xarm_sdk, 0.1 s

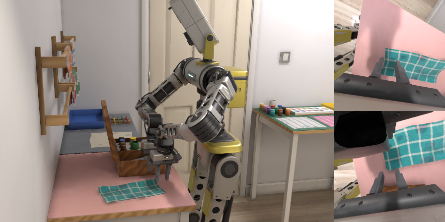R 291 83 71, 2 10 -99, 98 17 4, 30. L 275 177 67, 6 -11 -99, 98 17 4, 31. Base. Camera 572 1535 716, -22 -94 -25, -98 22 2
right.set_servo_cartesian([290.8, 83.3, 70.7, 177.8, -5.7, 100.3])
right.set_gripper_position(235)
left.set_servo_cartesian([275.3, 176.6, 67.2, 177.9, 6.7, 99.7])
left.set_gripper_position(240)
base.move(0.0, 0.0, 0.0)

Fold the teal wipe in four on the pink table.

right.set_servo_cartesian([290.8, 83.2, 69.7, 177.7, -6.0, 100.5])
left.set_servo_cartesian([275.1, 175.7, 66.3, 178.0, 6.5, 99.9])
base.move(-0.2, -0.1, 0.0)
